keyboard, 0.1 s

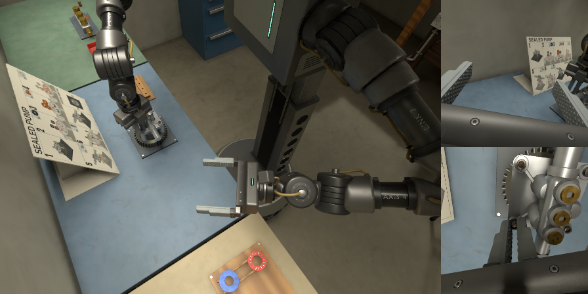R -270 751 548, 0 100 0, 62 0 78, 9. L -29 564 255, -99 7 8, 8 5 100, 110. Base. Camera 868, 1 84 54, 100 -1 0

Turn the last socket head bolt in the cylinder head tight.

R> e13 x8
